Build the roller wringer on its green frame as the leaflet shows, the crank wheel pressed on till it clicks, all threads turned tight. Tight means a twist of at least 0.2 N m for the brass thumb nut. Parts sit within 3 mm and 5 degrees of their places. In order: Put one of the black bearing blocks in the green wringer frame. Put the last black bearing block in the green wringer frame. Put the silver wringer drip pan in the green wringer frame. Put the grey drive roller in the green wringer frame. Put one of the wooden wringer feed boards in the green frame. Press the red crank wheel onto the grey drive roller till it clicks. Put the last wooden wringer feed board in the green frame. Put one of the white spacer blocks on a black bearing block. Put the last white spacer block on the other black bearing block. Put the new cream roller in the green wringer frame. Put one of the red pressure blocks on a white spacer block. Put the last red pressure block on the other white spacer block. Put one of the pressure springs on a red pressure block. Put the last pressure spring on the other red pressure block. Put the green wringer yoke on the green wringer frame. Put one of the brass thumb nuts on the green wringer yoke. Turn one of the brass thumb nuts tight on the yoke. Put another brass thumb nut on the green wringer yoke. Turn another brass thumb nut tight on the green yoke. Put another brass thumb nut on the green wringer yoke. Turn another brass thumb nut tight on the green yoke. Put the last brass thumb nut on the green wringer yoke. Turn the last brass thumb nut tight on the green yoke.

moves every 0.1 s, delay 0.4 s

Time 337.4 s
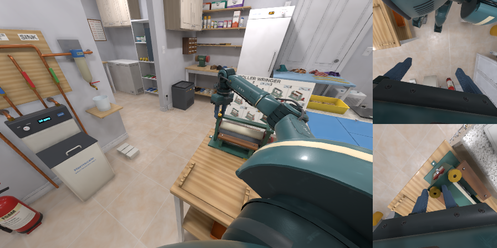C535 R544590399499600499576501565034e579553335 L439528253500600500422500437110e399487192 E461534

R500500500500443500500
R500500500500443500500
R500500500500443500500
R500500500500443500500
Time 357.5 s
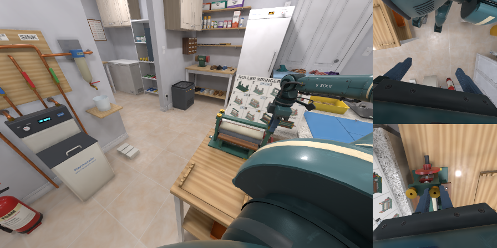C535 R599589368500600501445501416024e610520295 L439529253500600500422500437110e399487192 E461534

R499500500500502501500
hold
hold
R499501500500499500510
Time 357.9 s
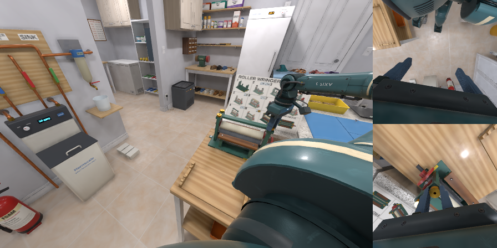C535 R599589368500600501412501453024e609518295 L439528253500600500422500437110e399487192 E461534

hold
hold
hold
R500499500500497501500
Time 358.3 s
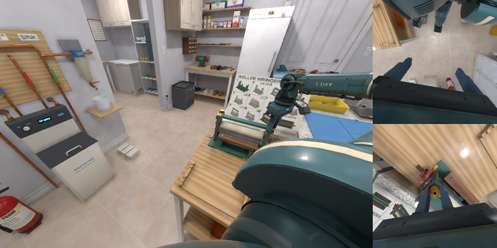C535 R598589368500600501412500453027e609518295 L439528253500600500422500437110e399487192 E461534

R500499500500477500500
R500500500500456500500
R500501500500446499500
R501500500500444499500e504509498
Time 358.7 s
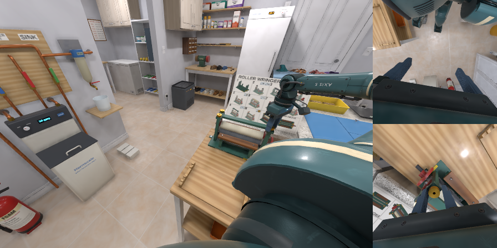C535 R598589368499600501413500451034e609518295 L439528253500600500422500437110e399487192 E461534

R500500500500444499500
R500500500500443499500
R500500500500443499500
R500500500499444499500e502507500
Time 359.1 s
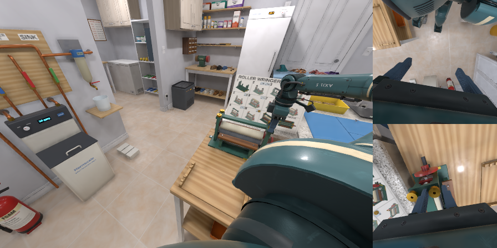C535 R598589368499600501465501406034e610520295 L439528253500600500422500437110e399487192 E461534

R500500500499444499500
R500500500500444500500
R501500500500444500500
R501500500500443499500e502507500
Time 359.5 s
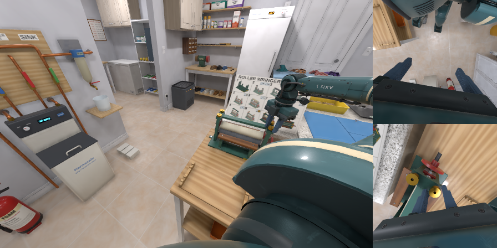C535 R598589368499600501546502411034e611523295 L439528253500600500422500437110e399487192 E461534

R500500500500444499500
R499500500500444500500
R500500499499444500500
R500500499500444499500e501505501
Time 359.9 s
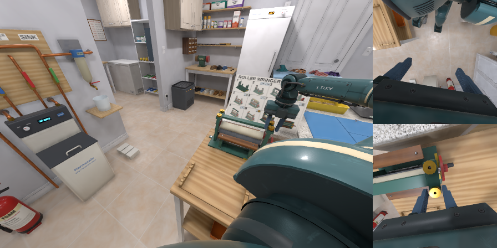C535 R598589368499600501596502473034e612525295 L439529253500600500422500437110e399487192 E461534

R500500500500443499500
R500500500500444500500
R500500500500444500500e501506501
R500500500500443500500
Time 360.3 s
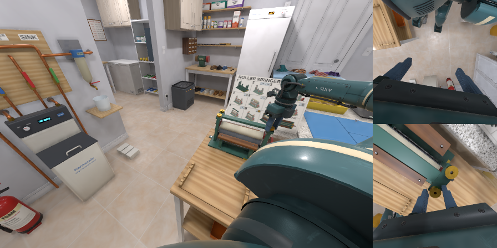C535 R598589368499600500585501552034e612527295 L439529253500600500422500437110e399487192 E461534

R500500500500444499500
R501500500500444499500
R500500500500443500500e501505500
R500500500499444500500
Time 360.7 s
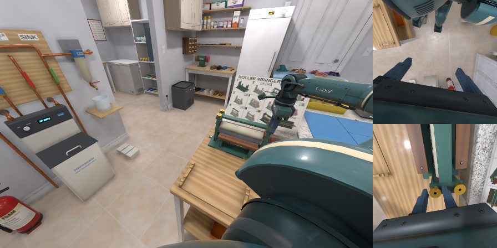C535 R598589368498600500519500598034e612529295 L439528253500600500422500437110e399487192 E461534

R500500500500444499500
R500500500500444499500
R500500500500444500500e501504499
R500500500499447500500
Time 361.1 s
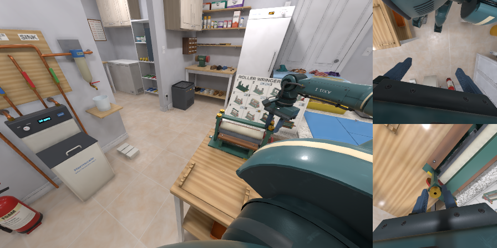C535 R598589368499600500441499581034e613530295 L439528253500600500422500437110e399487192 E461534

R501500500500466500500
hold
R500500500
hold
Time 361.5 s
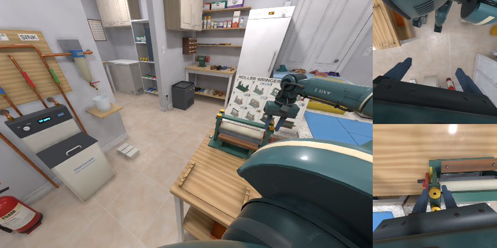C535 R598589368499600500401499514034e613531295 L439529253500600500422500437110e399487192 E461534

R500500500500500500486
R500500500
hold
hold
R500500500500504500500
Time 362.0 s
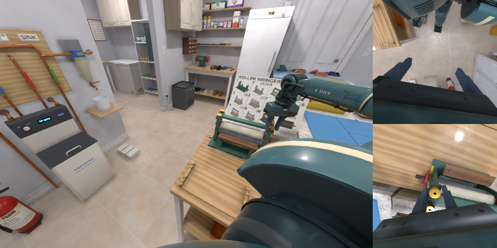C535 R598589368499600500400499503034e613531294 L439529253500600500422500437110e399487192 E461534

R500500500500523500492
R500500500500544500500
R500500500500555500500e500500500
R500500500500557500500
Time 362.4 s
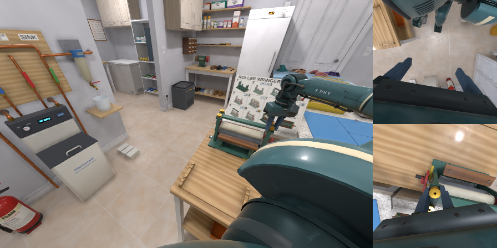C535 R598589368499600500400499503026e613531294 L439529253500600500422500437110e399487192 E461534

R500500500500557500500
R500500500500556501500
R500500500500557501500
R500500500500557500500e500500499
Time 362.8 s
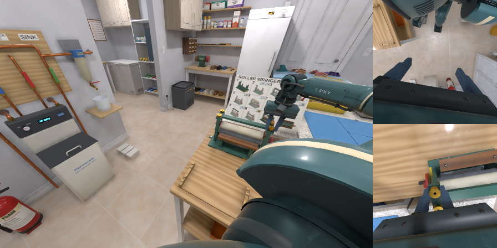C535 R598590368499600500421499561026e613531295 L439529253500600500422500437110e399487192 E461534

R500500500500556500500
R500500500500557500500
R500500499500557500500
R500500499500557501500
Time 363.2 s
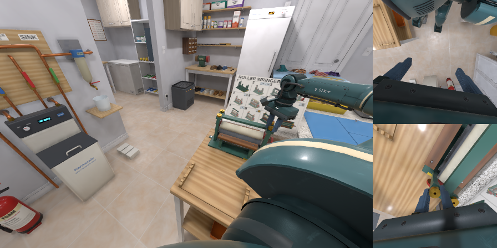C535 R598590368499600500492500600026e612529295 L439529253500600500422500437110e399487192 E461534

R500500499500556501500e500498499
R500500499500556500500
R500500499500557500500
R500500499500558500500
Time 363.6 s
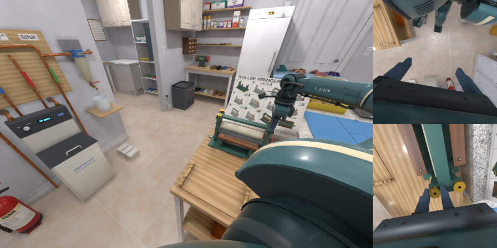C535 R598589368499600500568501573026e612527295 L439528253500600500422500437110e399487192 E461534

R499500499499557500500e499497500
R499500499499557501500
R499500499500556501500
R499500499500556500500
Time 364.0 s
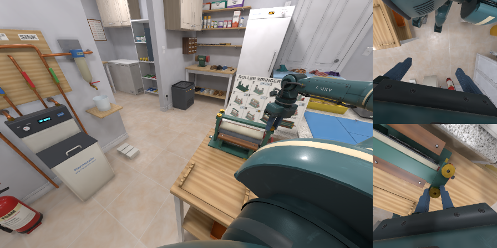C535 R598589368498600501600502500026e612525295 L439528253500600500422500437110e399487192 E461534

R499500499500556501500e499496500
R499500499500557501500
R499500500500557501500
R499500500500557501500e498495501
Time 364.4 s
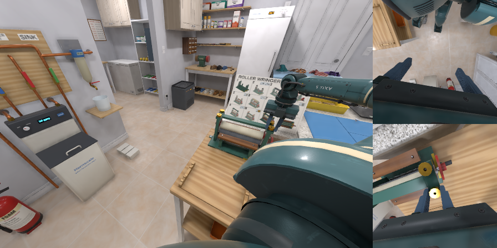C535 R599589368499600501567501426026e611523295 L439528253500600500422500437110e399487192 E461534

R499500500500556501500
R499500500500557501500
R499500500500556500500e498494501
R499500500500553500500
